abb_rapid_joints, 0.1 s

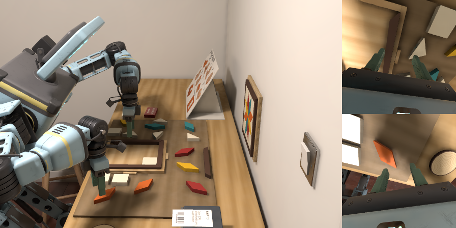R joints 138 80 -95 134 99 -95 26, 369 -343 899, 0 0 -100, 47 -88 0, 52. L joints 143 32 -106 117 -76 78 -102, 435 110 886, -1 0 -100, 5 100 0, 68. Torso joints 320. Base. Camera 594 -1408 1600, 1 92 -39, 100 -1 -1
T_ROB_R: MoveAbsJ [138.2,79.6,-95.1,133.6,98.8,-95.0,25.9], vmax, fine, tool0;
T_ROB_R: g_MoveTo 52.3;
T_ROB_L: MoveAbsJ [143.4,32.1,-106.0,116.7,-75.8,78.3,-101.9], vmax, fine, tool0;
T_ROB_L: g_MoveTo 68.2;
Set_torso [320.4];
Set_base [0.0,0.0,0.0];

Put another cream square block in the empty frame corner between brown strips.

T_ROB_R: MoveAbsJ [138.2,79.6,-95.1,133.6,98.8,-95.1,25.9], vmax, fine, tool0;
T_ROB_L: MoveAbsJ [145.6,40.1,-106.4,126.6,-76.3,78.9,-100.6], vmax, fine, tool0;
Set_base [-0.1,0.2,0.0];
